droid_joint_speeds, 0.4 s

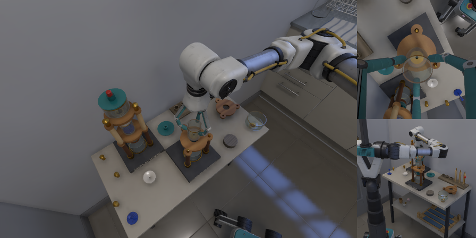R joints 72 62 -68 122 85 -99 -32, 496 -292 277, 0 0 -100, 0 100 0, 49, tips 0 -29 199, 27 17 199, -28 16 199. Torso joints 421. Base. Camera 395 33 835, 26 -50 -83, -92 -40 -4

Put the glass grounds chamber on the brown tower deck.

[-0.05, 0.02, -0.01, -0.01, -0.02, 0.07, -0.04, 0.80, 0.000, 0.000, 0.000, 0.000, 0.000, 0.000, 0.000, 0.000, 0.000, 0.000, 0.000, 0.000, 0.000]
